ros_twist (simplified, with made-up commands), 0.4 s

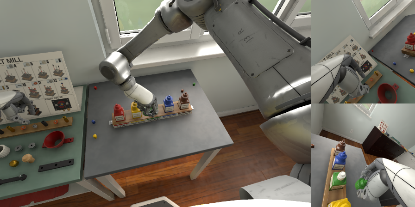R 517 -65 125, 0 1 -100, -61 -79 -1, 26, tips 15 29 134, 25 72 135, 6 72 135, -11 47 60. L 538 363 191, 0 0 -100, -98 21 0, 13, tips 15 -30 134, 17 -71 135, 7 -47 81, -11 -44 72. Base. Head -13 51. Camera 130 -14 657, 61 -14 -78, -23 -97 0

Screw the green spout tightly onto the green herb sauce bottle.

right_twist: {linear: {x: 0.053, y: -0.038, z: 0.027}, angular: {x: 0.00, y: 0.00, z: 1.89}}
right_gripper: {position: 0.012}
right_thumb: {thumb_x: 0.000, thumb_y: 0.000, thumb_z: 0.000}
right_index: {index_x: 0.000, index_y: 0.000, index_z: 0.000}
right_middle: {middle_x: 0.000, middle_y: 0.000, middle_z: 0.000}
right_ring: {ring_x: 0.000, ring_y: 0.000, ring_z: 0.000}
left_twist: {linear: {x: 0.000, y: 0.000, z: 0.000}, angular: {x: 0.00, y: 0.00, z: 0.00}}
left_gripper: {position: 0.013}
left_thumb: {thumb_x: 0.000, thumb_y: 0.000, thumb_z: 0.000}
left_index: {index_x: 0.000, index_y: 0.000, index_z: 0.000}
left_middle: {middle_x: 0.000, middle_y: 0.000, middle_z: 0.000}
left_ring: {ring_x: 0.000, ring_y: 0.000, ring_z: 0.000}
cmd_vel: {linear: {x: 0.000, y: 0.000}, angular: {z: 0.000}}
head: {pan: 0.00, tilt: 0.00}
